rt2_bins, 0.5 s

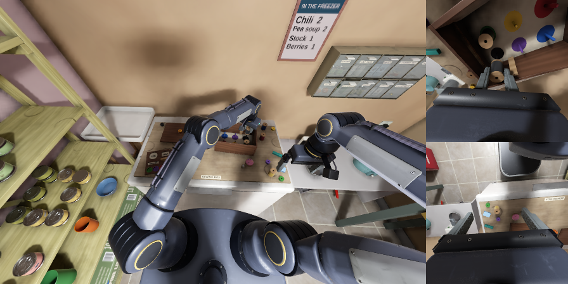R 290 -292 264, 0 0 -100, 0 100 0, 110. L 618 -186 111, 21 -15 -97, 59 80 0, 31. Base. Head 2 53. Camera 47 1 737, 60 2 -80, 4 -100 0

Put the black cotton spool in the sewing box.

0 128 128 128 128 128 128 0 128 128 98 128 128 128 193 128 128 128 128 128
